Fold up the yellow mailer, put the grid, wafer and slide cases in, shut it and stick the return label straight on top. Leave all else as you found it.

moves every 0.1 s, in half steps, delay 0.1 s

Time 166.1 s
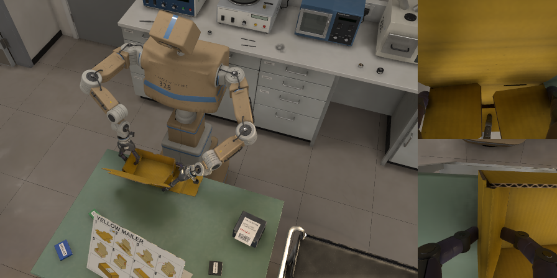C552 R402900518509597478595485471022t500484643i500522645e363808569 L452907501429566524469500405126t500582642i500420642e544836516

Li500508503
Lt500496502i500506503
R494514506502500501500 Li500506502
R493512507498498492500
R490508508495498482500
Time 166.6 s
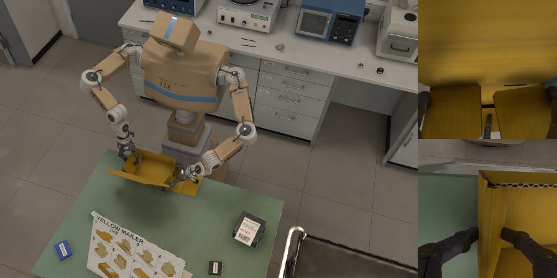C552 R402900518512597478594482472021t500484643i500522645e361809571 L453907501429566524468500405126t500582642i500419642e544836516

R490506508492496476500 Li500507503
R492504509492494473500e449518536 Lt500493503i500512505
R492502509492494473500t500524488i500451470e451520537 Lt500492504i500514506
R493502507492496476500i500450468
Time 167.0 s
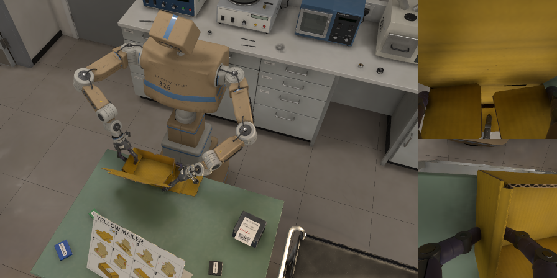C552 R401900518527593473591467476021t500486641i500524646e353811576 L452906501429566524469500405126t500582642i500420642e544836517

R498502506498500492500 Li500514505
R502502504504502512500t500521490i500449466 L501496503t500493503i500511504
R506502502508504524500 Lt500495502i500508503
R506504502510504528500 Lt500496502i500504502
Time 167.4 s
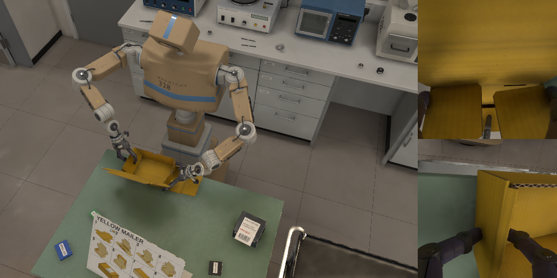C552 R401900518525593474591468475020t500486642i500523647e353811576 L452906501429566524468500405126t500582642i500420642e544836517

R504506501510506528500 Li500503501
R503508502509506526500t500524487i500451468 Lt500497501i500502501
R501508503508504517500i500452470 Li500502501
Li500501501
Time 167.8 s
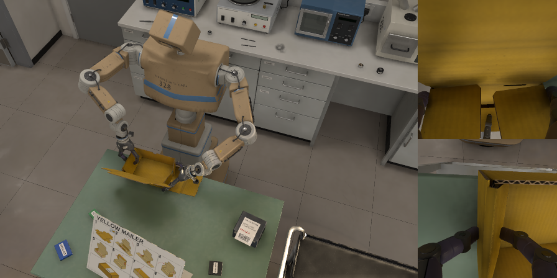C552 R402900518509597479594485471020t500483643i500521645e363808570 L453906501429566524468500405126t500582642i500418642e544836517

R495510504501500503500t500527486i500454472 Lt500496502i500505502
Lt500495503i500509504
Li500510504
Rt500525487i500457474 Lt500494503i500510504
